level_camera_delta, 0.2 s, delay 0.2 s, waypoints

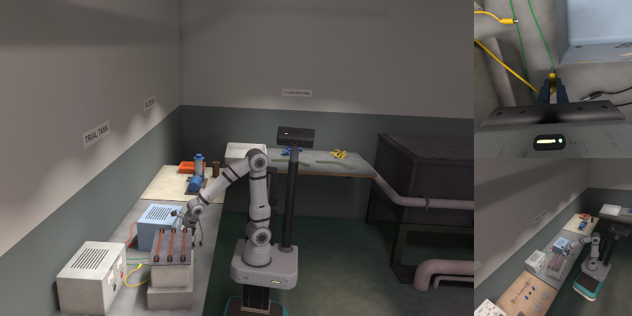R -247 972 1548, -35 94 2, 7 0 100, 11. Base. Camera 1048, 1 31 95, 100 -4 0

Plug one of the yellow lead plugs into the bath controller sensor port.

R500504499500503500489 B500500500
